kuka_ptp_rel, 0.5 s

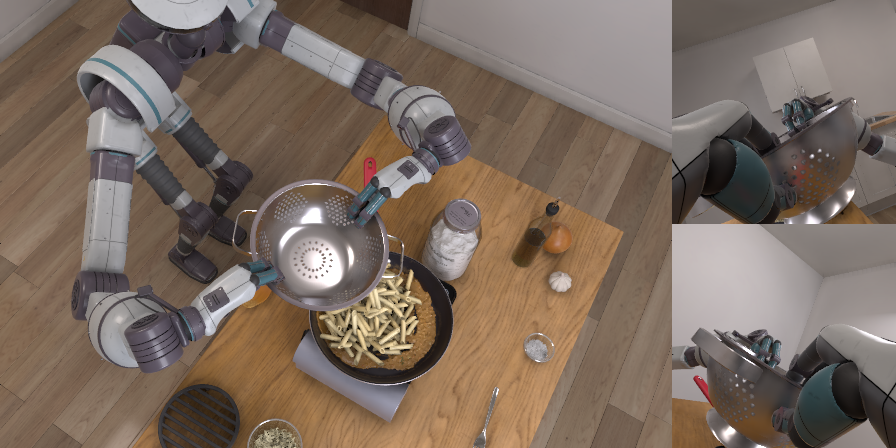R joints 78 54 6 87 121 -87 -29, 687 -445 327, 17 69 -70, 43 59 69, 1, tips 23 52 151, 31 74 153, 6 73 154. L joints 109 9 -45 69 121 -71 -37, 765 -208 313, -29 -63 -72, -1 75 -66, 0, tips 22 -50 151, 32 -67 153, 6 -69 154. Torso joints 354. Camera 1063 -870 1479, -24 45 -86, 85 52 4

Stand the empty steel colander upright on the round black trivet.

R: PTP_REL {A1 -3.39, A2 -0.83, A3 4.41, A4 3.49, A5 -1.55, A6 1.67, A7 -7.77}
R: GRIP(0.0)
L: PTP_REL {A1 -0.68, A2 -0.10, A3 1.07, A4 1.83, A5 -1.95, A6 0.88, A7 -8.49}
SET_torso({t1 -1.1})
